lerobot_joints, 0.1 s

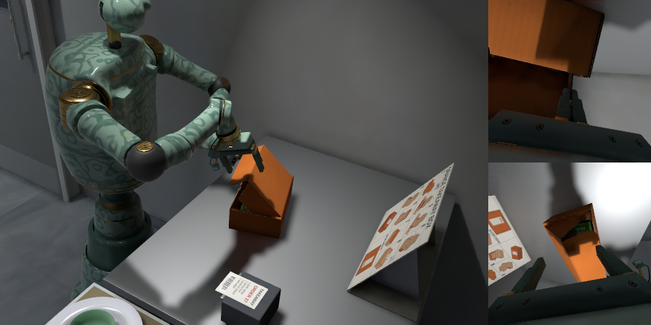R joints 92 40 -86 114 98 -92 21, 493 -116 218, 37 18 -91, -93 18 -34, 96. L joints 63 30 -100 114 12 -105 133, 508 86 119, 96 -2 -29, 2 100 -1, 2. Torso joints 386. Base. Camera 675 -1262 980, -13 83 -54, 98 20 6
{"right_j1.pos": 91.7, "right_j2.pos": 40.0, "right_j3.pos": -85.7, "right_j4.pos": 113.8, "right_j5.pos": 98.1, "right_j6.pos": -92.1, "right_j7.pos": 21.0, "right_grip.pos": 88, "left_j1.pos": 62.8, "left_j2.pos": 29.7, "left_j3.pos": -100.5, "left_j4.pos": 114.3, "left_j5.pos": 12.5, "left_j6.pos": -104.6, "left_j7.pos": 133.4, "left_grip.pos": 2, "t1.pos": 385.6, "forward.pos": 0.0, "left.pos": 0.0, "turn_left.pos": 0.0}

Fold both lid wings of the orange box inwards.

{"right_j1.pos": 92.7, "right_j2.pos": 30.7, "right_j3.pos": -87.8, "right_j4.pos": 107.6, "right_j5.pos": 101.4, "right_j6.pos": -95.2, "right_j7.pos": 19.9, "right_grip.pos": 100, "left_j1.pos": 62.8, "left_j2.pos": 29.5, "left_j3.pos": -100.3, "left_j4.pos": 114.1, "left_j5.pos": 12.9, "left_j6.pos": -104.7, "left_j7.pos": 133.3, "left_grip.pos": 0, "t1.pos": 385.5, "forward.pos": 0.0, "left.pos": 0.0, "turn_left.pos": 0.0}
